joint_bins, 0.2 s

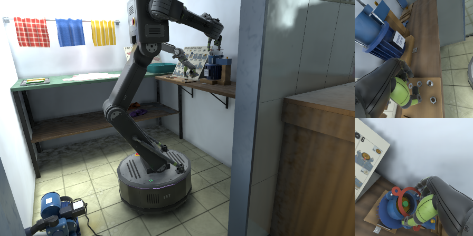R joints 70 -2 -67 82 31 -92 61, 532 107 1002, 0 0 -100, 99 14 0, 56, tips 15 -2 125, 15 94 125, 6 44 68, -10 41 60, -21 41 55. L joints 36 65 -69 110 64 -34 -8, 390 225 790, 0 1 -100, -62 78 1, 13, tips 17 -27 107, 17 -67 108, 6 -43 75, -10 -40 67, -22 -39 60. Torso joints 456. Base. Camera -329 -1296 1027, 35 88 -32, 93 -38 -3

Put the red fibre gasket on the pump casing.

131 125 121 122 126 127 129 111 128 128 128 128 128 128 128 128 128 128 128 128 128 128 128 128 128 128 128 128 128 128 35 128 128 128 128 128 128 128 128 128 128 128 128 128 128 128 128 128 128 128
